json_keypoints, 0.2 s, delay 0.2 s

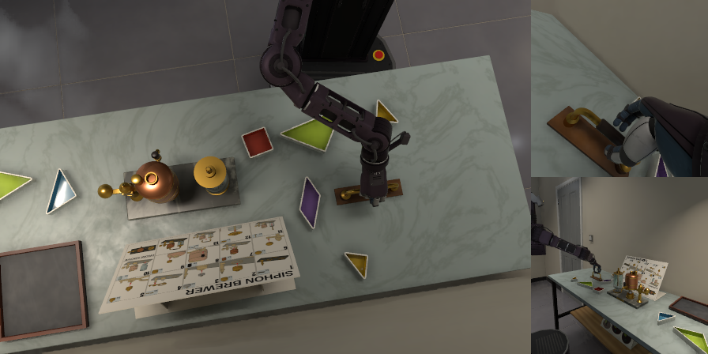R 572 5 71, 0 0 -100, 99 17 0, 30, tips 13 18 104, 20 61 105, 5 61 105, -9 34 55, -18 32 50. Base. Camera 759 -268 1266, -18 0 -98, -1 100 0
{"arm": {"points": [571.9, 5.4, 190.6, 547.3, 1.0, 70.7, 596.4, 9.2, 70.6], "thumb": [12.6, 18.4, 104.0], "index": [20.1, 60.6, 104.8], "middle": [5.0, 61.0, 104.8], "ring": [-8.7, 33.7, 55.1], "little": [-18.1, 32.4, 49.8]}, "base": [0.0, 0.0, 0.000]}

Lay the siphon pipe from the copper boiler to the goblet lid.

{"arm": {"points": [571.8, 5.2, 190.9, 553.3, 1.8, 70.9, 590.2, 8.1, 70.9], "thumb": [12.6, 26.2, 104.0], "index": [19.7, 54.1, 105.0], "middle": [5.0, 54.4, 105.0], "ring": [-8.8, 33.8, 54.7], "little": [-17.5, 32.7, 49.2]}, "base": [0.0, 0.2, 0.000]}
